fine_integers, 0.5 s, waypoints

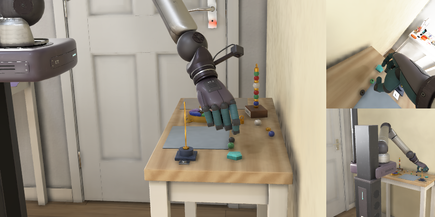R 600 -107 46, 22 1 -98, 34 -94 7, 21, tips 16 21 106, 17 73 108, 6 43 74, -10 40 66, -21 40 59. Base. Camera 628 -1136 386, -17 95 -26, 98 17 -4
59959,-10662,4606,30462,5464,3377,2141,1619,2146,10647,1660,7257,10796,616,4316,7400,-968,3987,6568,-2144,3952,5927,0,0,0

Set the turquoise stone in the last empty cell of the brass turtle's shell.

60977,-14648,2315,30808,6347,-23,2108,1672,2133,10723,1659,7196,10787,618,4295,7328,-969,3988,6580,-2111,3954,5893,-17,-16,1
